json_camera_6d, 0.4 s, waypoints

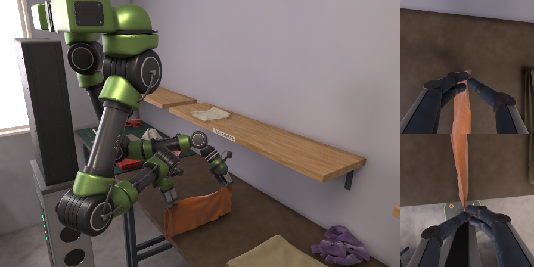R -118 270 1208, 17 89 43, 56 28 -78, 0, tips 0 -6 143, 12 6 146, -12 10 145. L 115 220 1355, 36 77 52, 56 27 -78, 0, tips 0 9 143, 12 -6 145, -12 -8 145. Base. Camera 1607, 0 -94 -33
{"right": {"position": [-0.118, 0.270, 1.208], "rotation": [0.814, -0.374, 0.444, 0.555, 0.278, -0.784], "gripper": 0.000, "thumb": [0.000, -0.006, 0.143], "index": [0.012, 0.006, 0.146], "middle": [-0.012, 0.010, 0.145]}, "left": {"position": [0.115, 0.220, 1.355], "rotation": [0.750, -0.573, 0.330, 0.555, 0.275, -0.785], "gripper": 0.000, "thumb": [0.000, 0.009, 0.143], "index": [0.012, -0.006, 0.145], "middle": [-0.012, -0.008, 0.145]}, "base": [0.000, 0.000, 0.000]}

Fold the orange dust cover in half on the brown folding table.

{"right": {"position": [-0.119, 0.268, 1.205], "rotation": [0.815, -0.372, 0.445, 0.555, 0.276, -0.785], "gripper": 0.000, "thumb": [0.000, -0.005, 0.143], "index": [0.012, 0.003, 0.144], "middle": [-0.012, 0.010, 0.145]}, "left": {"position": [0.115, 0.217, 1.352], "rotation": [0.749, -0.576, 0.327, 0.555, 0.277, -0.784], "gripper": 0.000, "thumb": [0.000, 0.007, 0.143], "index": [0.012, -0.004, 0.144], "middle": [-0.012, -0.007, 0.145]}, "base": [0.000, 0.000, 0.000]}
